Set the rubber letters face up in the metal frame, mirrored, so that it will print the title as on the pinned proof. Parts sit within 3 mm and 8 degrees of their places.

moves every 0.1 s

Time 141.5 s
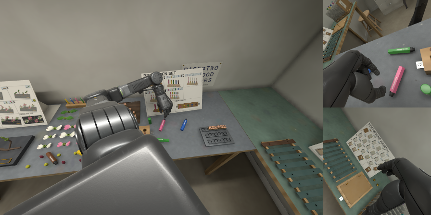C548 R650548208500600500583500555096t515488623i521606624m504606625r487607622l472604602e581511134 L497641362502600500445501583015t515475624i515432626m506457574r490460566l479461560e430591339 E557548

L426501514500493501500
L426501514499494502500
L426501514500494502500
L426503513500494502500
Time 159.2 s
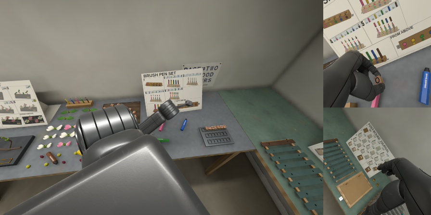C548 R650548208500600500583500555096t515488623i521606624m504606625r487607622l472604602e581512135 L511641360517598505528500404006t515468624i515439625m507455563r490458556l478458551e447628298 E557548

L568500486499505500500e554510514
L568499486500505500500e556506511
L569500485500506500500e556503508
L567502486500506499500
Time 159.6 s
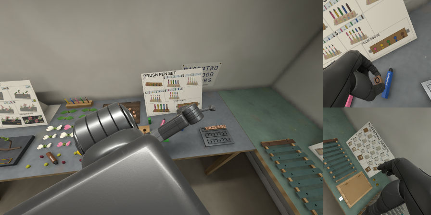C548 R650548208500600500583500555096t515488623i521606624m504606625r487607622l472604602e581511134 L540642353517598504520500402006t515468624i515439625m507455563r490458556l478458551e468631303 E557548

L567504487500505499500
L562512487500505499500
L554520488499505500500e536496497
L536525492499504500500e517497503
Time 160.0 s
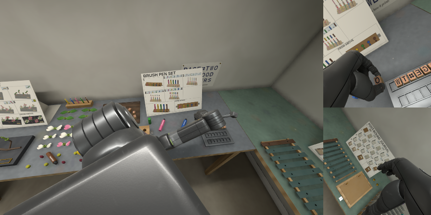C548 R650548208500600500583500555096t515488623i521606624m504606625r487607622l472604602e580511135 L563647348517598502514500401006t515468624i515439625m507455563r490458556l478458551e486630302 E557548

L518524497e502497509
L504516500500501499500e494499508
hold
hold
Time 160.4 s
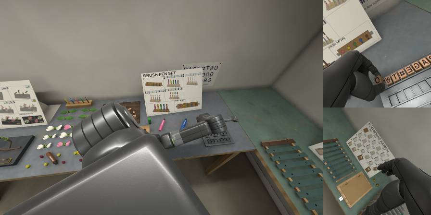C548 R650548208500600500583500555096t515488623i521606624m504606625r487607622l472604602e581511134 L566652347518598502512500401006t515468624i515439625m507455563r490458556l478458551e487629305 E557548

L500499500
L500500500
L500501500
L499503500501499500500e498499503
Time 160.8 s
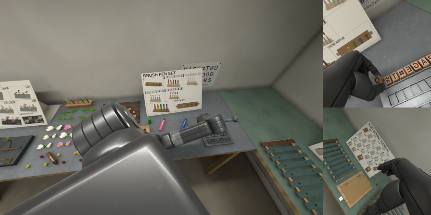C548 R650548208500600500583500555096t515488623i521606624m504606625r487607622l472604602e581511135 L566652347518598502512500401006t515468624i515439625m507455563r490458556l478458551e487629305 E557548

L499506501e496498506
L499509501e495498508
L499508501e496499506
hold
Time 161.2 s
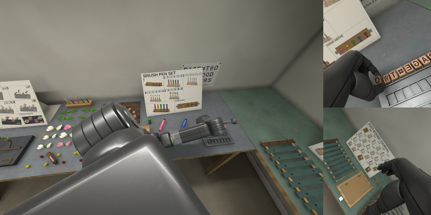C548 R650548208500600500583500555096t515488623i521606624m504606625r487607622l472604602e581511134 L566656347518598503513501401006t515468624i515439625m507455563r490458556l478458551e485629307 E557548

hold
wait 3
L498500501
hold
hold
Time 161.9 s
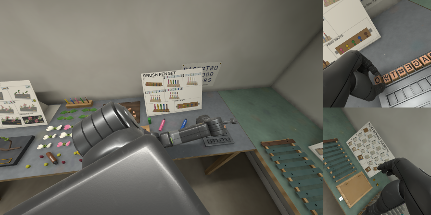C548 R650548208500600500583500555096t515488623i521606624m504606625r487607622l472604602e581511135 L566656347518598503513501401006t515468624i515439625m507455563r490458556l478458551e485629307 E557548

L499499501
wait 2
L500500501
L500501501
L500503501
L499505500
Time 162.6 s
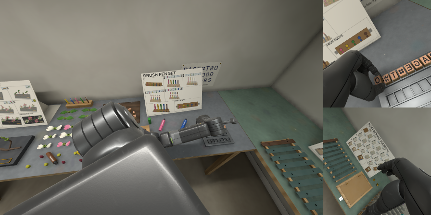C548 R650548208500600500583500555096t515488623i521606624m504606625r487607622l472604602e581511135 L566656348518598503513501401006t515468624i515439625m507455563r490458556l478458551e485629308 E557548

L499506500
L499506500
L500506501
hold
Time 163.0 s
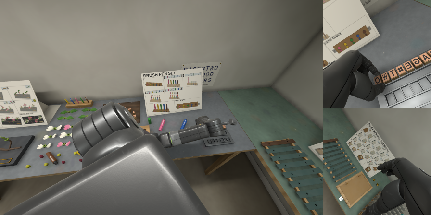C548 R650548208500600500583500555096t515488623i521606624m504606625r487607622l472604602e581511135 L566659348518598503513501401006t515468624i515439625m507455563r490458556l478458551e485629307 E557548

hold
Lt503471488i506530486r500499499
L499501500500501500500t501485496i502515495r500499500
Lt500501500i500500501r500501500
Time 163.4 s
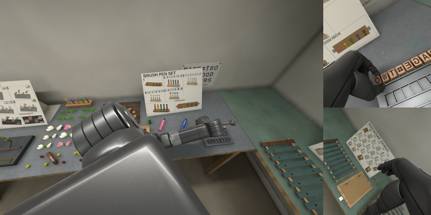C548 R650548208500600500583500555096t515488623i521606624m504606625r487607622l472604602e581511135 L566659348518598503513501401007t515469624i515439625m507455563r490458556l478458551e485629307 E557548

L499501501500501500500i500499500r500501500
L499501501t500501499i500499499
L499500501500501500500t500501500i500498499
Lt500502500i500497500
